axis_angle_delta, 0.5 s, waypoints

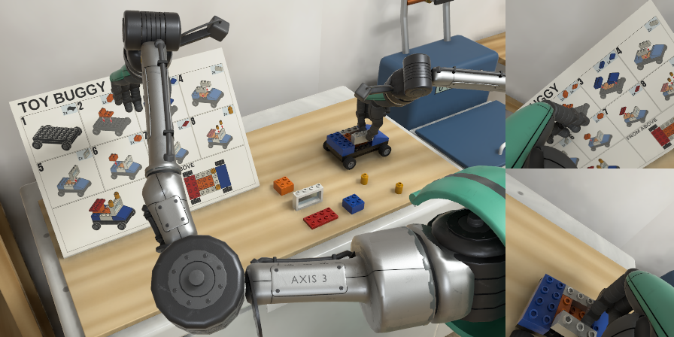R 566 -66 83, 5 2 -100, 99 -13 4, 3, tips 17 33 123, 17 57 125, 7 45 62, -10 43 56, -22 42 51. L 538 407 285, 0 0 -100, -100 0 0, 96, tips 15 12 123, 21 -106 124, 4 -106 125, -13 -107 122, -28 -104 102. Base. Camera -209 610 759, 71 -36 -61, -47 -88 -3

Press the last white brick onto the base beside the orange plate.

right position: 0.1 0.0 0.7; rotation: -0.03 0.25 0.97 4.4; gripper: 0.0; thumb: 0.2 2.4 -1.0; index: 0.3 -2.3 -1.1; middle: 0.0 0.0 0.0; ring: 0.0 0.0 0.0; little: 0.0 0.0 0.0
left position: 0.3 0.0 -0.1; rotation: 0.12 0.99 -0.05 0.1
base: 0.0 0.0 0.0
